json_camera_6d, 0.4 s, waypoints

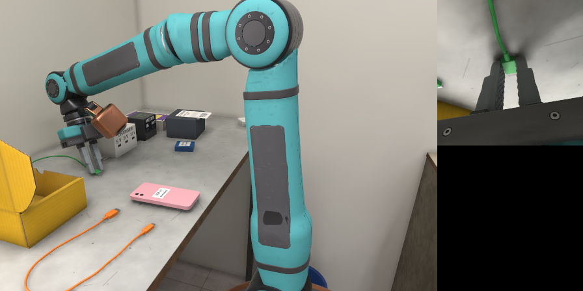R -331 60 862, 29 95 8, 65 -26 71, 15. Base. Camera 1248, 1 -93 -36
{"arm": {"position": [-0.331, 0.060, 0.862], "rotation": [-0.699, 0.153, 0.699, 0.653, -0.263, 0.710], "gripper": 0.015}, "base": [0.000, 0.000, 0.000]}

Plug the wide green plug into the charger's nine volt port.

{"arm": {"position": [-0.332, 0.050, 0.855], "rotation": [-0.692, 0.147, 0.707, 0.662, -0.259, 0.703], "gripper": 0.000}, "base": [0.000, 0.000, 0.000]}
